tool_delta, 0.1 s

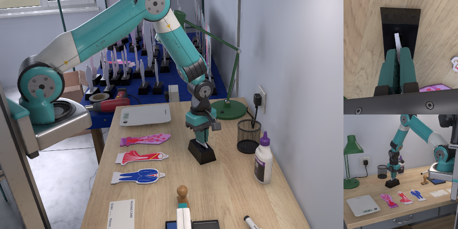R 60 607 950, 0 100 0, -83 0 -56, 4. Camera 686, -3 47 88, 100 7 0

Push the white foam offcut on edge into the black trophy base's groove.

R494497500500500517501
